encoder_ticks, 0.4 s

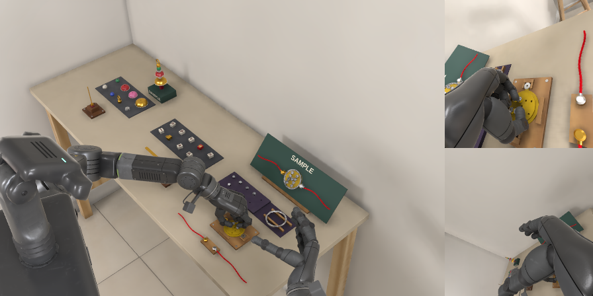R joints 34 28 -17 108 -77 48 -127, 465 -51 346, -28 94 17, 96 29 -5, 96, tips 15 -12 123, 21 106 124, 4 106 125, -13 107 122, -28 104 102. L joints 32 53 -42 102 61 -47 -5, 488 235 9, 8 -7 -99, -79 60 -11, 3, tips 17 -33 106, 19 -59 104, 6 -43 74, -10 -40 66, -21 -39 59. Torso joints 279. Camera 115 -667 1228, 26 69 -68, 92 -39 -4
2434,2369,1855,3276,1167,2589,604,96,15,-12,123,21,106,124,4,106,125,-13,107,122,-28,104,102,2409,2652,1570,3204,2741,1515,1994,3,17,-33,106,19,-59,104,6,-43,74,-10,-40,66,-21,-39,59,279

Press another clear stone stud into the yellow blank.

2436,2369,1855,3276,1167,2589,606,96,15,-12,123,21,106,124,4,106,125,-13,107,122,-28,104,102,2420,2661,1571,3213,2752,1491,1995,17,17,-26,106,16,-74,112,6,-43,74,-10,-41,66,-21,-39,59,278
